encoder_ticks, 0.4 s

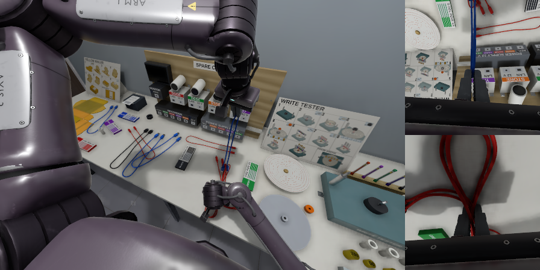R joints 18 6 -57 101 -58 -96 119, 383 60 19, 44 -3 -90, 7 100 0, 6. L joints 137 30 -111 108 -70 15 158, 519 78 370, 43 -9 -90, 19 98 0, 3. Torso joints 741. Base. Head 24 46. Camera 129 34 653, 63 28 -72, 41 -91 0
2251,2119,1405,3200,1387,960,3397,6,3607,2386,788,3282,1252,2224,3851,3,741,0,0,2048,2320,2572

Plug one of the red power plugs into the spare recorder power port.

2252,2119,1403,3199,1388,961,3399,6,3600,2450,768,3307,1334,2248,3655,0,742,0,0,2048,2320,2572
